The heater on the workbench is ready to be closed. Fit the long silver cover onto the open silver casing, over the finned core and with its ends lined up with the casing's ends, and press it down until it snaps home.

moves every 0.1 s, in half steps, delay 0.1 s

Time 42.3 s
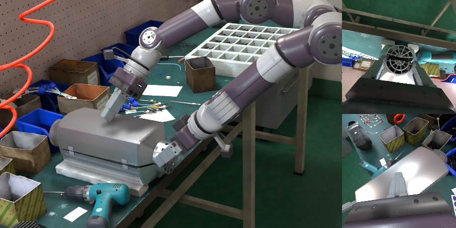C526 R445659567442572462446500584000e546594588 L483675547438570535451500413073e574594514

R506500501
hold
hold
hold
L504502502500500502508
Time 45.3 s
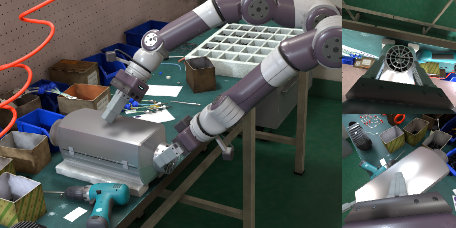C526 R446660566440570462446500584000e545595589 L483676547435567536451500413073e575596514

hold
hold
hold
hold
hold
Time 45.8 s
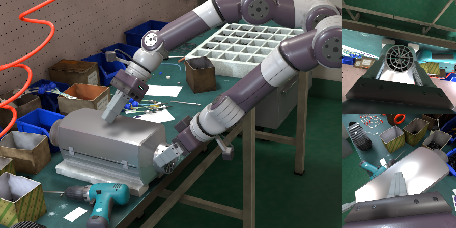C526 R446660566440571462446500584000e545595589 L483676547435567536451500413073e575596514

hold
hold
hold
hold
hold
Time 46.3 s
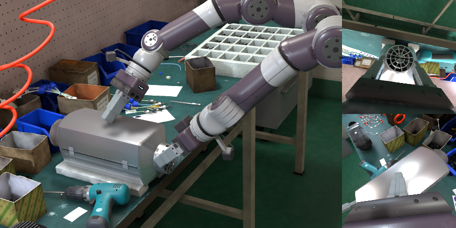C526 R446660566440571462446500584000e545595589 L483676547435567536451500413073e575596514

hold
hold
hold
hold
R502528502 L502514502
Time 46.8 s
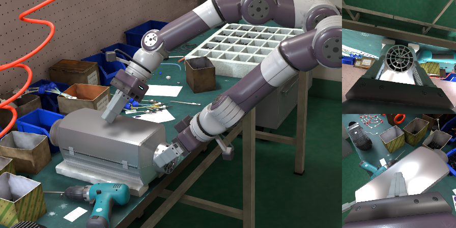C526 R446660566440571462446500584000e545595589 L483676547435567536451500413073e575596514

R502532502 L502510502496500496500
R504536502 L502506502
R506538503 L502504502498500496500
R508540503 L502502502
R508538503
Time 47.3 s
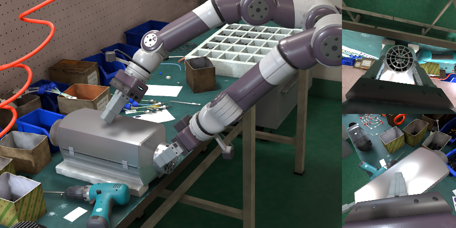C526 R445660566440570462446499584000e545596589 L483676547437569536451500413073e574595514

R508528503
R508518503
R506506501
R506492501
R504476502
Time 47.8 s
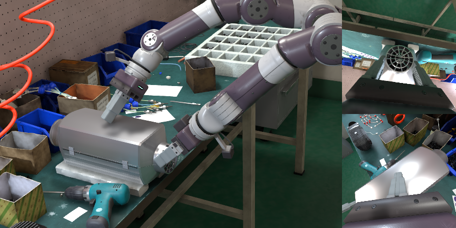C526 R446660566441571462446500584000e546595589 L483676547437569536451500413073e574594514

R504466502 L500500502498500500500
R506478501 L500496502
L500494502498500498500
L500492502
R504500504 L500490502
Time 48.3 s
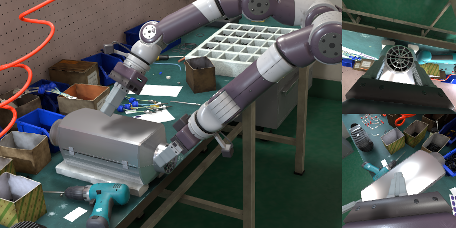C526 R446655566442572462446500584000e547592588 L483675547439571535451500413073e574593514

hold
L502494502
hold
hold
hold
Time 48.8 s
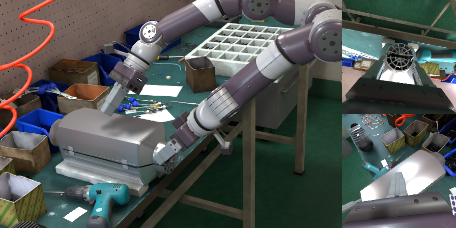C526 R446655566442572462446500584000e547592588 L483674547438571535451500413072e574592514

hold
hold
hold
hold
hold
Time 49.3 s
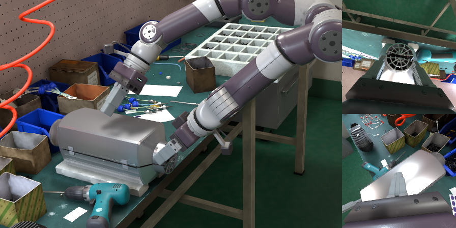C526 R446655566442572462446500584000e547592588 L483674547438571535451500413072e574592514

hold
hold
hold
hold
hold
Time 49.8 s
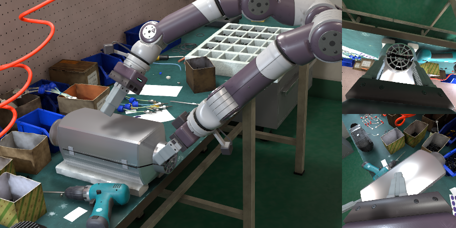C526 R446655566442572462446500584000e547592588 L483674547438571535451500413072e574592514

hold
hold
hold
hold
hold
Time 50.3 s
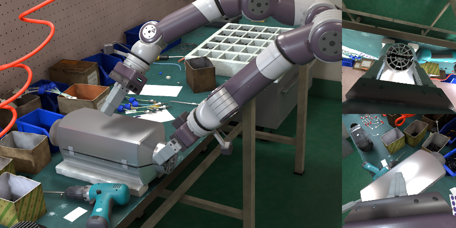C526 R446655566442572462446500584000e547592588 L483674547438571535451500413072e574592514

hold
hold
R504494504 L504498502498500500505
R504488504 L504494504
R504484502 L502484504498500496500
